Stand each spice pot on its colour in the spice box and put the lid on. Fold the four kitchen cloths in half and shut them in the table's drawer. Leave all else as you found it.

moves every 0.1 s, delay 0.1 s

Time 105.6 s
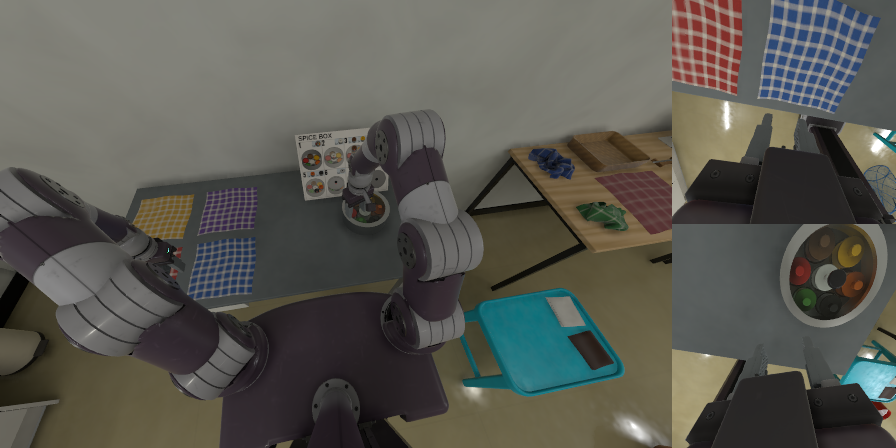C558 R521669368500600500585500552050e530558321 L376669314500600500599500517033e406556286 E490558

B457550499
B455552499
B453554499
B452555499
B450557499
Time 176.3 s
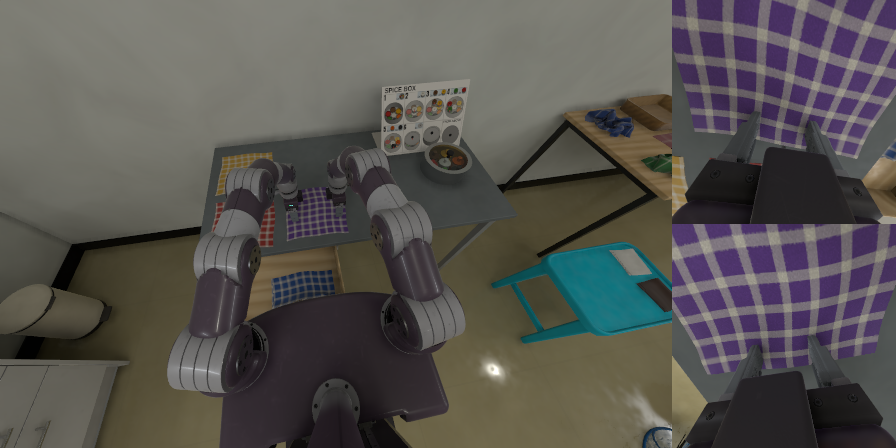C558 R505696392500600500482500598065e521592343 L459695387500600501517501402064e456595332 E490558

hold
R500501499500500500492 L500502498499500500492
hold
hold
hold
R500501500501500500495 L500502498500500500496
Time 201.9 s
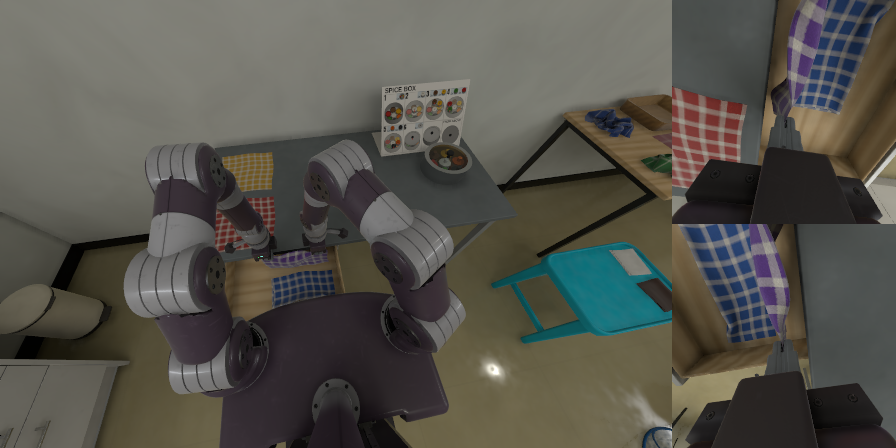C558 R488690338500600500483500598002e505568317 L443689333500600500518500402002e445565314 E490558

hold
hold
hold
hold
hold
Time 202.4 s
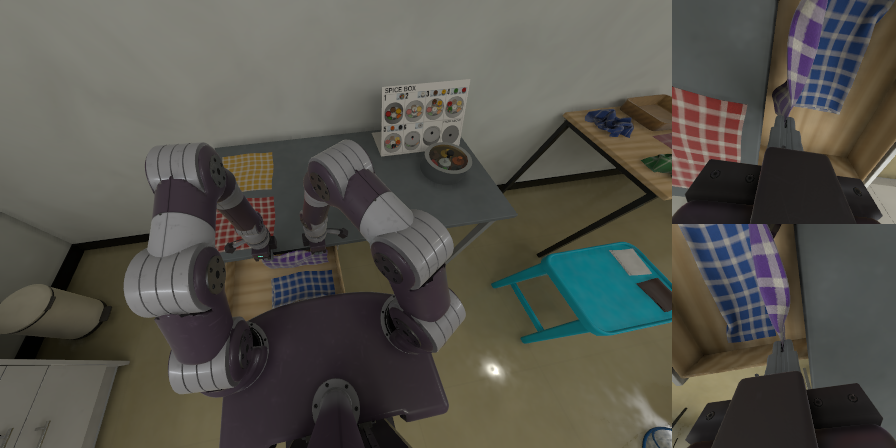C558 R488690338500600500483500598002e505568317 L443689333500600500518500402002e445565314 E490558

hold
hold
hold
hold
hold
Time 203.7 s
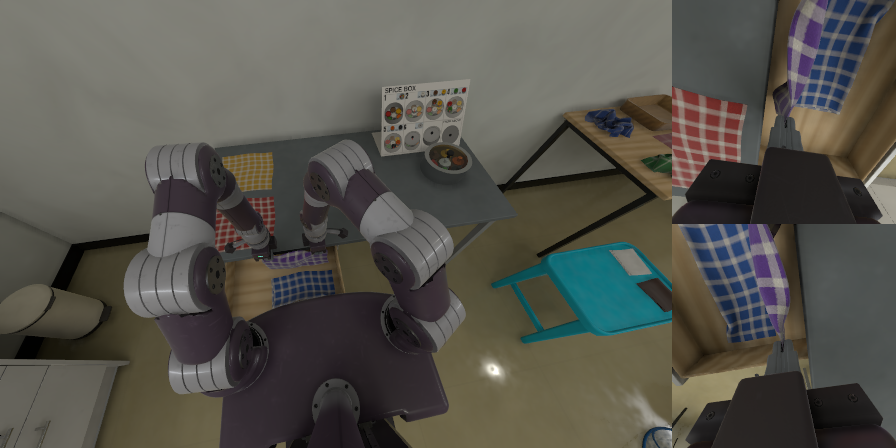C558 R488690338500600500483500598002e505568317 L443689333500600500518500402002e445565314 E490558

hold
hold
hold
hold
hold
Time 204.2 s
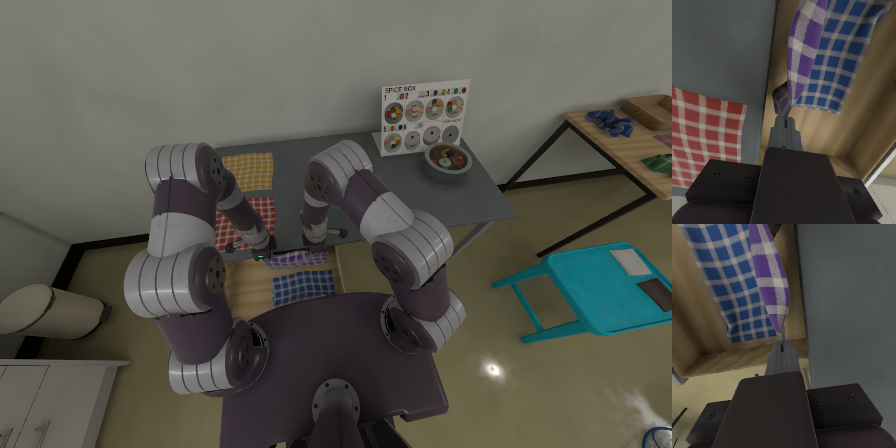C558 R488690338500600500483500598002e505568317 L443689333500600500518500402002e445565314 E490558

hold
hold
hold
hold
hold
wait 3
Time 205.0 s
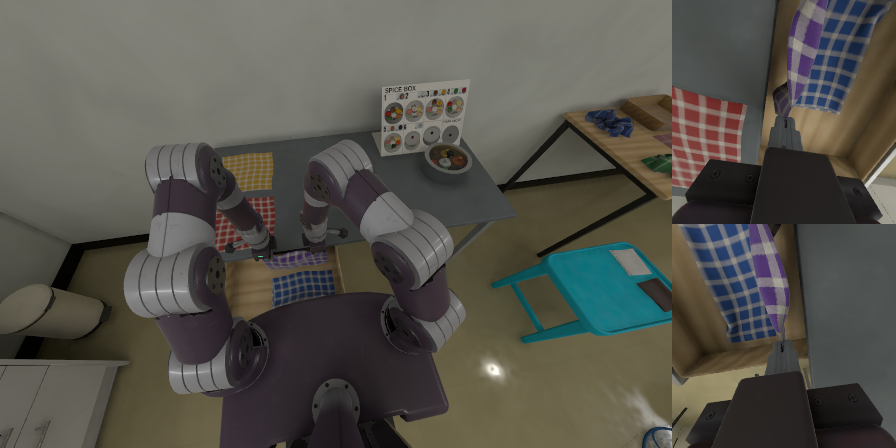C558 R488690338500600500483500598002e505568317 L443689333500600500518500402002e445565314 E490558

hold
hold
hold
hold
hold
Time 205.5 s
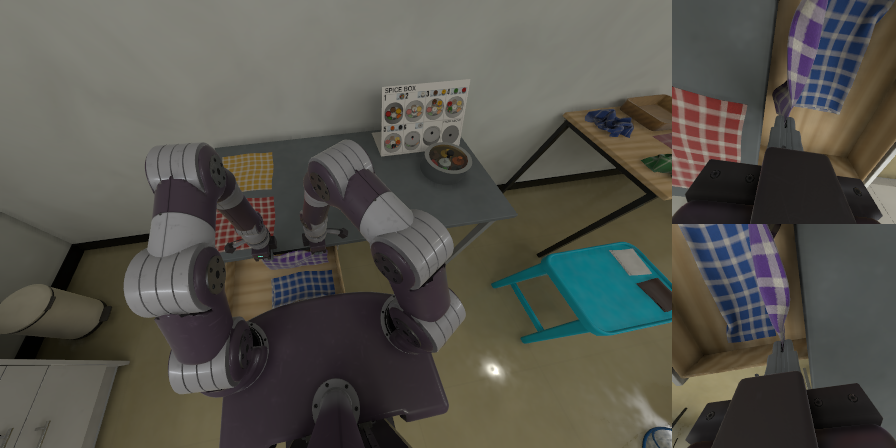C558 R488690338500600500483500598002e505568317 L443689333500600500518500402002e445565314 E490558

hold
hold
hold
hold
hold
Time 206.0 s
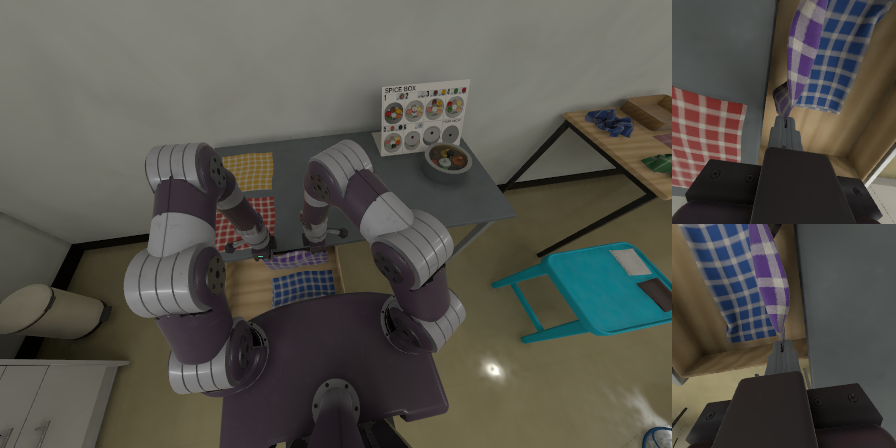C558 R488690338500600500483500598002e505568317 L443689333500600500518500402002e445565314 E490558

hold
hold
hold
hold
hold
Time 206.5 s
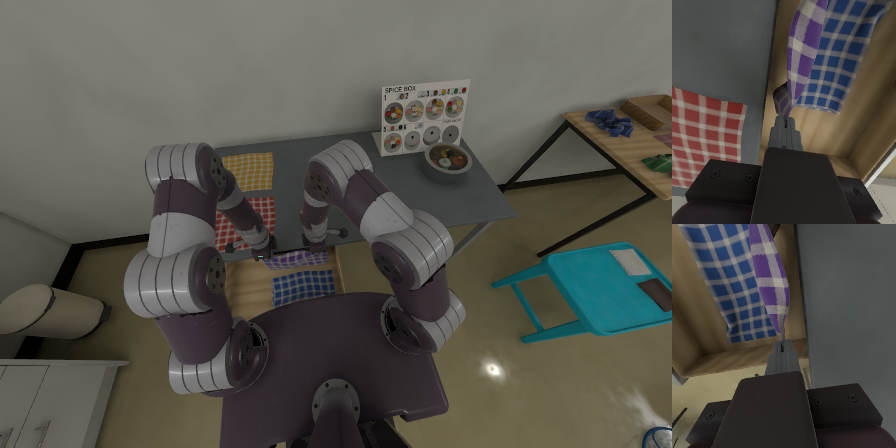C558 R488690338500600500483500598002e505568317 L443689333500600500518500402002e445565314 E490558

hold
hold
hold
hold
hold
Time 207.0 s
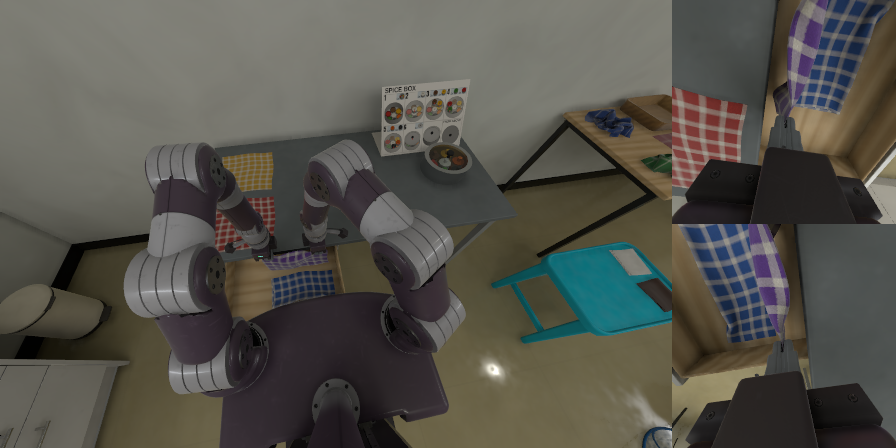C558 R488690338500600500483500598002e505568317 L443689333500600500518500402002e445565314 E490558

hold
R501502499 L500502499
R501506498 L501506499
R501510497 L501510497
R501513495 L501512496
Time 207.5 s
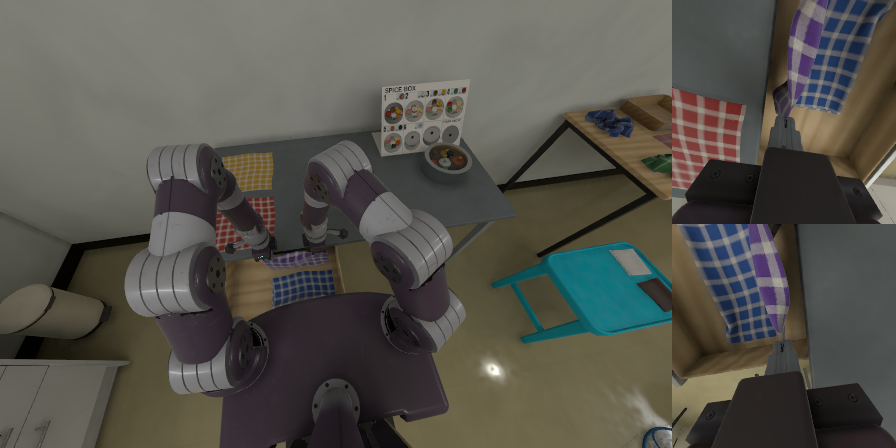C558 R488691338500600500483500598002e504570318 L443691333500600500518500402002e445567316 E490558

R502512492 L501512492
R502510490 L502510489
R503509487 L504509486
R503508485e498504498 L504508485e500506506
R503508484e498503497 L503507485e500506507
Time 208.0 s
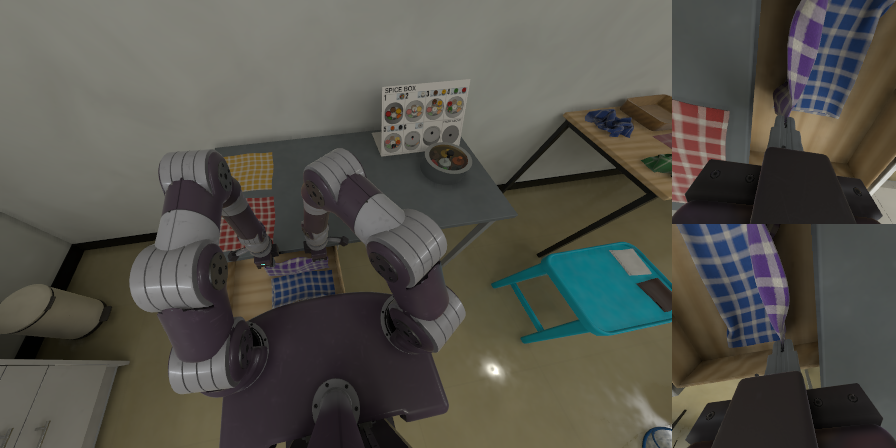C558 R489698333500600500483500598002e502574318 L444697328500600500518500402002e445571318 E490558

R503508484 L503507484
R503509485 L503509485
R503509486 L503509485
R503509486 L503509486
R503510486 L503510486
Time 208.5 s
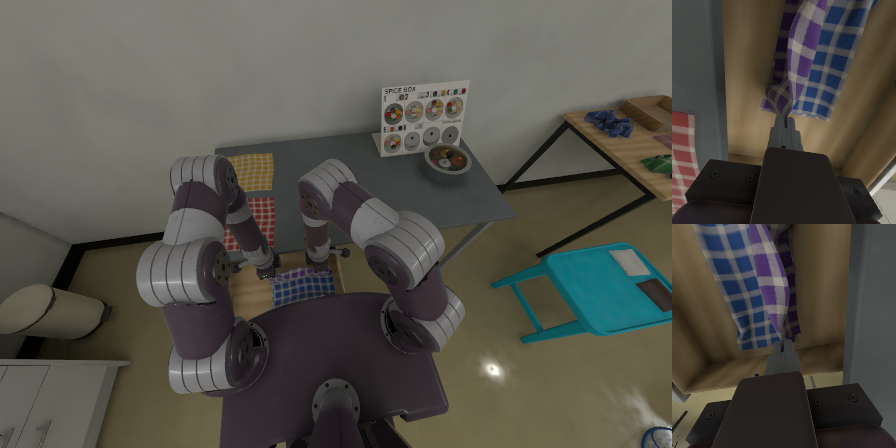C558 R490703326500600500482500598002e499578316 L445703320500600500518500402002e445577320 E490558

R503510486e498510492 L503510486e500507503
R503510486e499510492 L503510486e500512506
R502510486e496510494 L503510486e500513506
R502510487e495505497 L503510486e500513503
R503510487e493510497 L502510487
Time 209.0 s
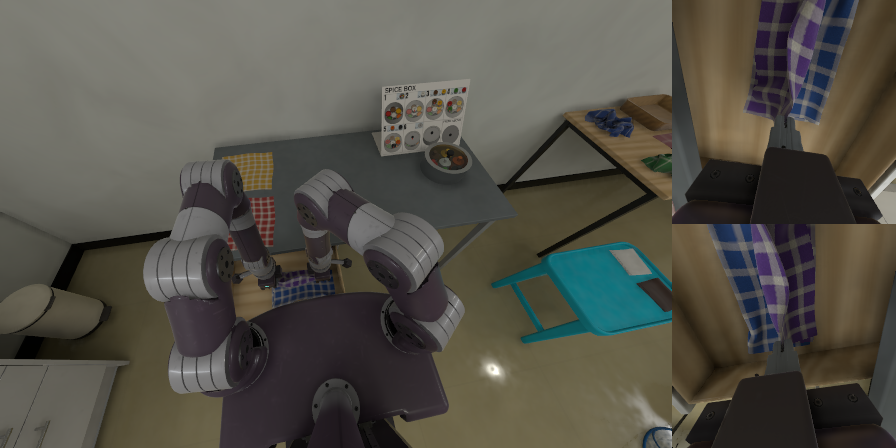C558 R491708318500600500483500598002e497582313 L446707313500600500518500402002e446582322 E490558

R503510487e491509499 L503510486
R503510486 L503510486
R503511486 L503510486
R503510486 L503510486
R503510486 L503510486
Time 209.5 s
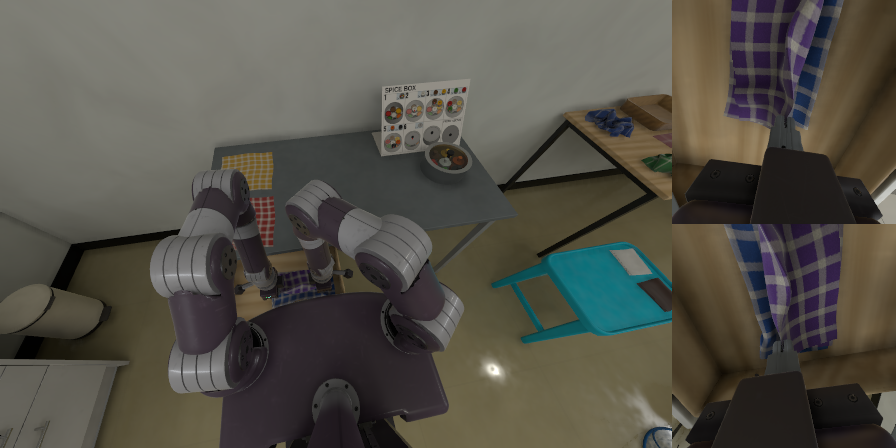C558 R492714312500600500483500598002e492587311 L447713307500600500518500402002e447589324 E490558

R502509488 L502509488
R502507490 L502507489
R502505492 L502505492
R502504494 L502503494
R501502496
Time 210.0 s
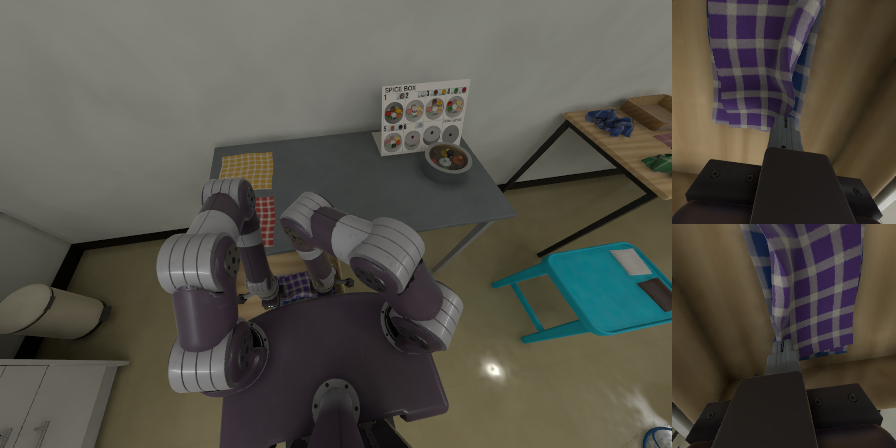C558 R493718307500600500482500598002e490591308 L448717302500600500518500402002e447595324 E490558

hold
L500500499
hold
R501499499500500500510 L501499499500500500510
R501500497500500500506 L501499497500500500506
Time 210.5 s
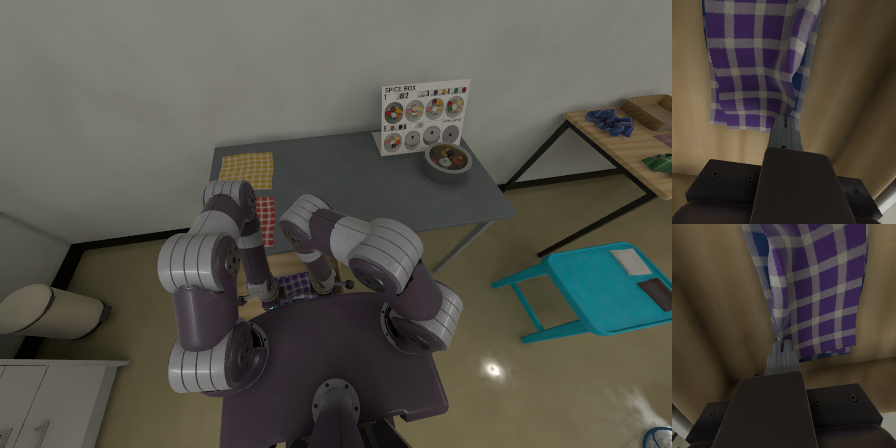C558 R493718306500600500482500598005e490592308 L448718301500600500518500402005e447595324 E490558

R502500494500500500503 L502500494500500500503
R502500492 L502500492
R502500491500500500516 L502500491500500500509
R502500491 L502500491
R502500492500500500507 L502500492500500500507
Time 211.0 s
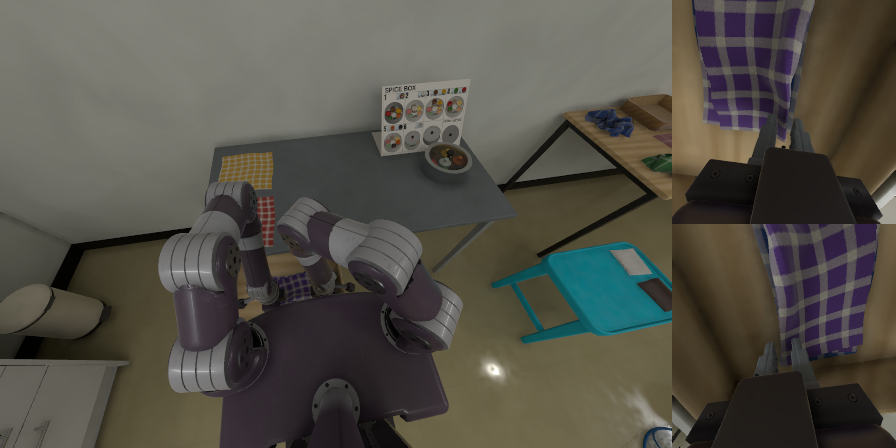C558 R494719303500600500483500598023e488592306 L449718298500600500518500402023e448597324 E490558

R502500492 L502500492
R502499492 L501499492
R501494495 L501494494
R501488497 L501488497
R501482499 L501482500
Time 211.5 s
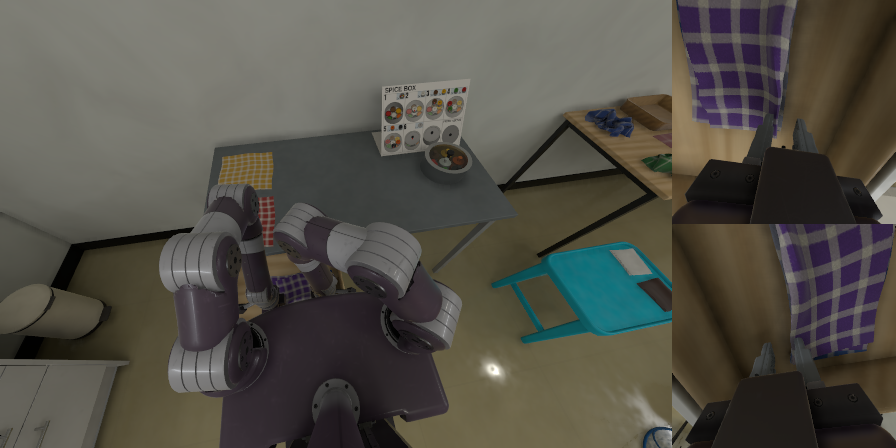C558 R494717300500600500483500598030e488590303 L449717294500600500518500402030e448596323 E490558

R500478502 L500477502
R499476507 L499476507
R498478512 L498478512
R498481515 L498481515
R498484515 L498484515
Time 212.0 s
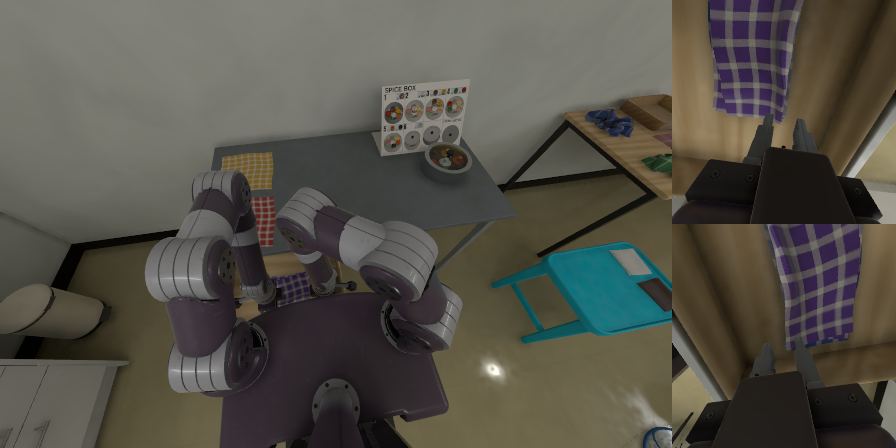C558 R494706304499600500482500598030e493578305 L449705298500600500518500402030e447581321 E490558

R499488511 L499488512
R499491508 L499491508
R499495504 L500495505
hold
hold
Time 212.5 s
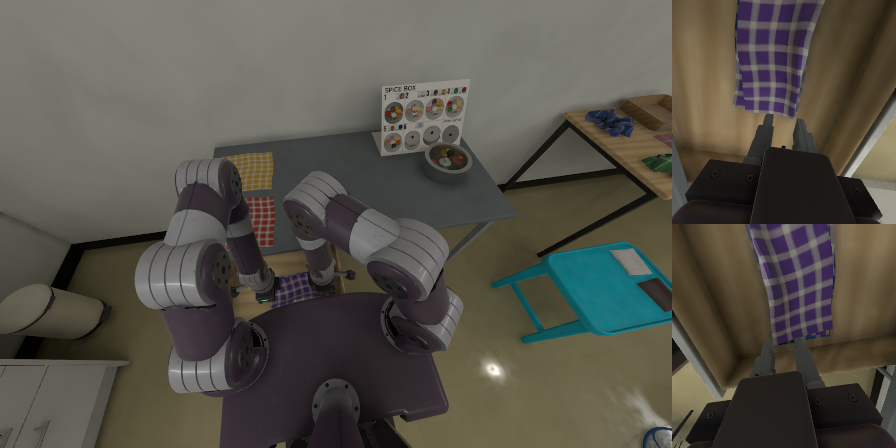C558 R493701308500600500482500598030e495575306 L448701303500600500518500402030e447576319 E490558

hold
R501493505 L500493505
R501485512500500500503 L500485512501500500503
R500476520 L501476520
R501470525 L501470526
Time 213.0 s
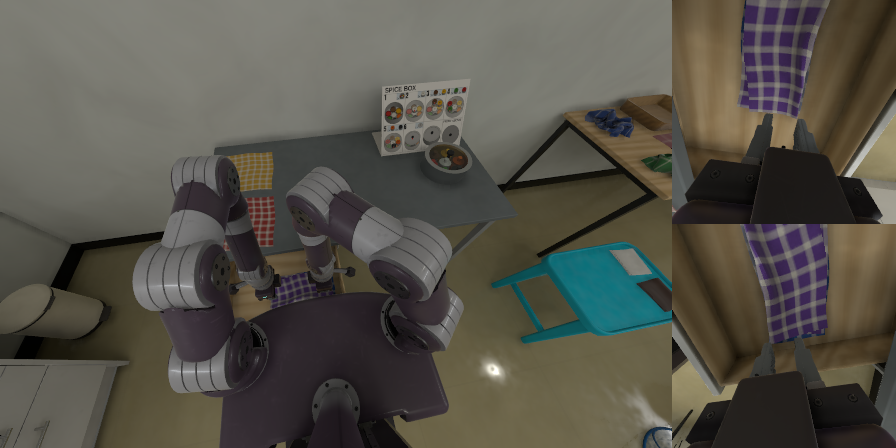C558 R493697312500600500483500598033e499570308 L448697306500600501518501402033e448569316 E490558

R500466531 L500466531
R500467534500500500504e513485502 L500467534499500500504e502469487
R499475538e515484512 L499475538e502482491
R498483542e511493516 L498484542e500494498
R497492546e508503519 L497493545e499504505
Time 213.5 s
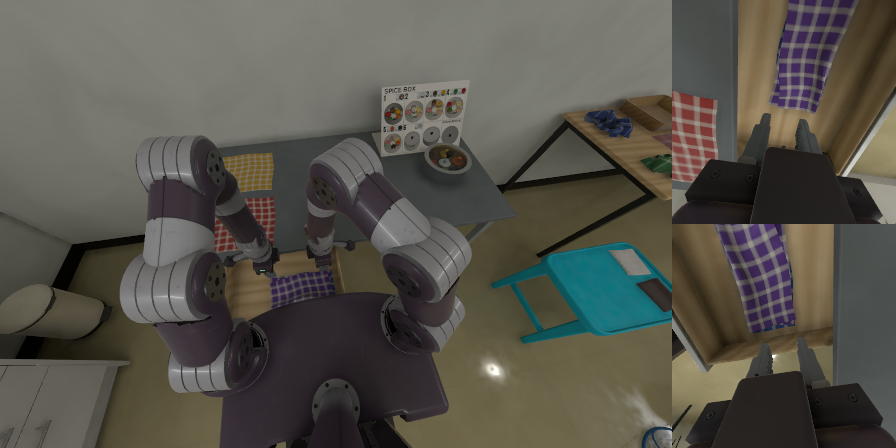C558 R492684330499600500482500598037e508561313 L447683325500600500518500402037e448558311 E490558

R496497548501500500505e505509521 L496497547501500500504e499509512
R497500548 L496499548e498513515
R497499548 L496499548501500500503e498515516
R496499547 L496499547e499517516
R496499547501500500504 L496499547e499519517
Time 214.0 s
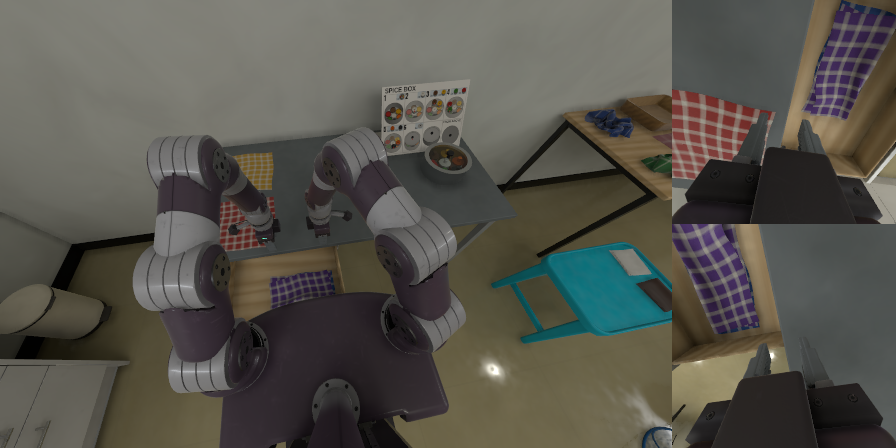C558 R490682354499600500483500598042e511567324 L445681349500600500518500402044e447564317 E490558

R496500548 L496499547
R496500547 L496499547501500501503
R496500542 L496500542
R497499536 L497500536501500500500
R497499527 L498499527
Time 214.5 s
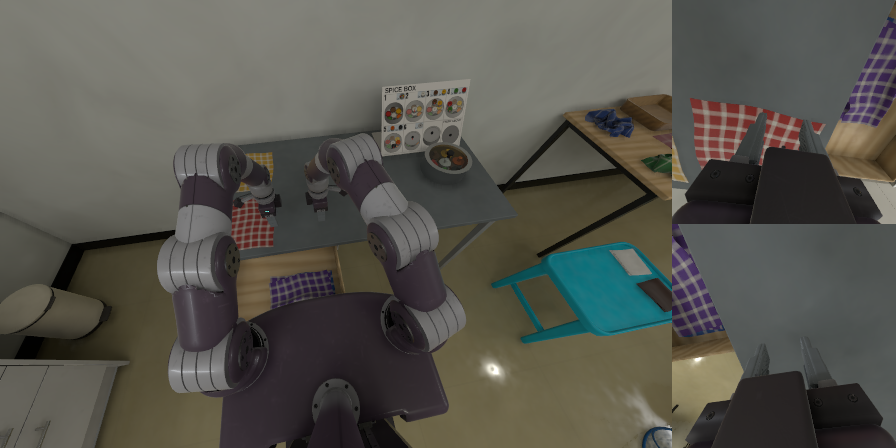C558 R488682378500600500483500598046e512578333 L443681373500600499518500402047e447576325 E490558

R498500519501500500503 L499499518
R499500510 L499499509
hold
hold
hold
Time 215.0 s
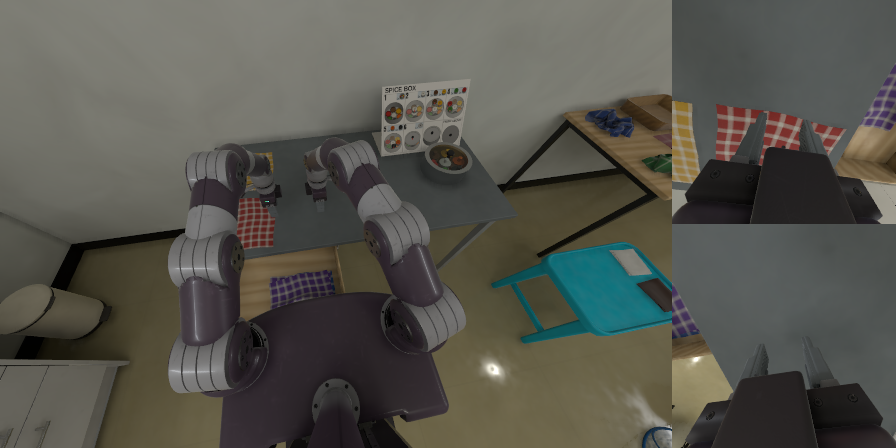C558 R487682385500600500483500598049e512582336 L442681380500600500518500402047e446579327 E490558

L501499499
R501499499
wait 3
B500503500
R500499499 B500513500
B500527500
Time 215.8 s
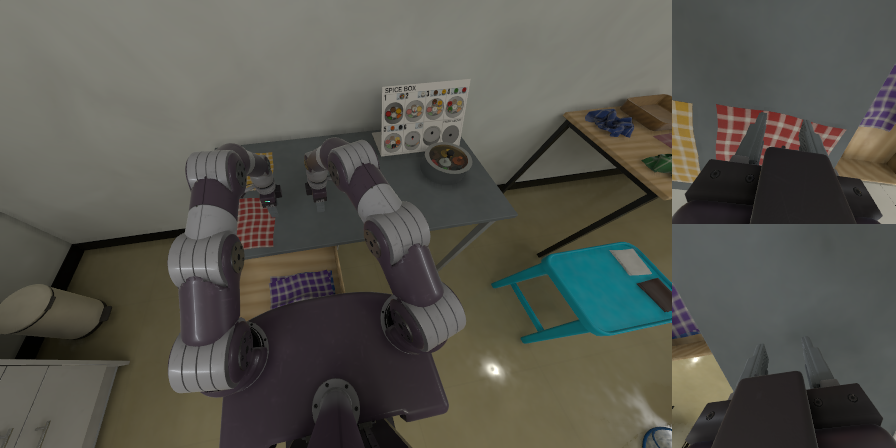C558 R487682385499600500483500598049e510582335 L442681380500600500518500402047e444579327 E490558

B500540499
B499550499
B499558499
B499563500
B499564500
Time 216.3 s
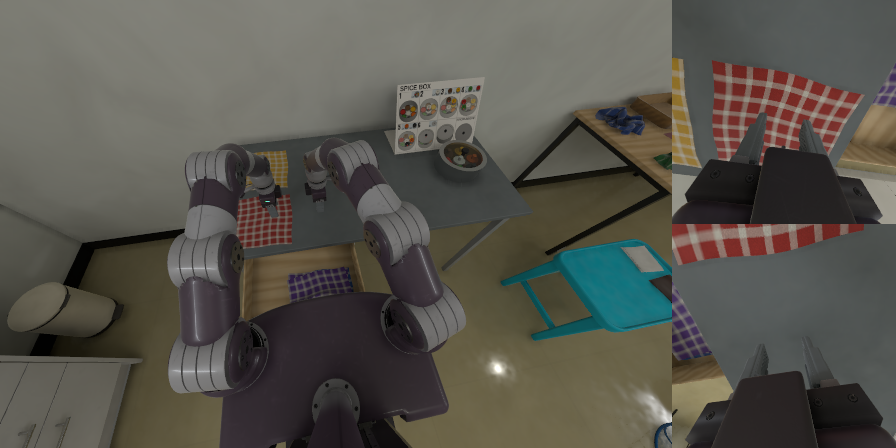C558 R487682385500600500483499598049e508582335 L442681380500600500518500402047e443579326 E490558

B499560499
B500554499
B500543500
B500532500
B500517500
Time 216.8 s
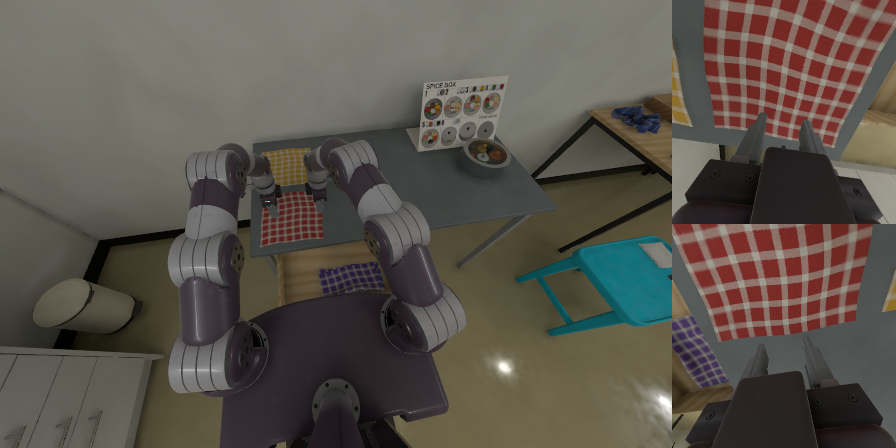C558 R488682385500600500483500598049e513582336 L443681380501600500518500402047e447579327 E490558

hold
hold
hold
hold
hold
